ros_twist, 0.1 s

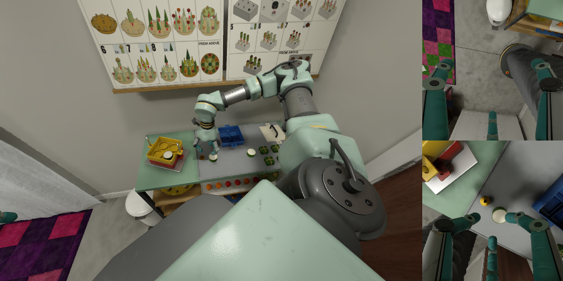R 425 -308 101, -1 1 -100, -43 -90 0, 51, tips 0 -33 146, 29 17 147, -29 17 146. L 369 288 336, 0 0 -100, 19 -98 0, 142, tips 0 82 147, 71 -41 147, -71 -41 147. Base. Head -39 48. Camera 87 -50 633, 52 -42 -75, -63 -78 0

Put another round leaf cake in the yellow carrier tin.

right_twist: {linear: {x: -0.030, y: -0.035, z: -0.039}, angular: {x: 0.01, y: -0.02, z: 0.06}}
right_gripper: {position: 0.051}
right_thumb: {thumb_x: 0.000, thumb_y: 0.000, thumb_z: 0.000}
right_index: {index_x: 0.000, index_y: 0.000, index_z: 0.000}
right_middle: {middle_x: 0.000, middle_y: 0.000, middle_z: 0.000}
left_twist: {linear: {x: 0.000, y: -0.003, z: 0.001}, angular: {x: 0.00, y: 0.00, z: 0.00}}
left_gripper: {position: 0.142}
left_thumb: {thumb_x: 0.000, thumb_y: 0.000, thumb_z: 0.000}
left_index: {index_x: 0.000, index_y: 0.000, index_z: 0.000}
left_middle: {middle_x: 0.000, middle_y: 0.000, middle_z: 0.000}
cmd_vel: {linear: {x: 0.000, y: 0.000}, angular: {z: 0.00}}
head: {pan: 0.00, tilt: 0.00}
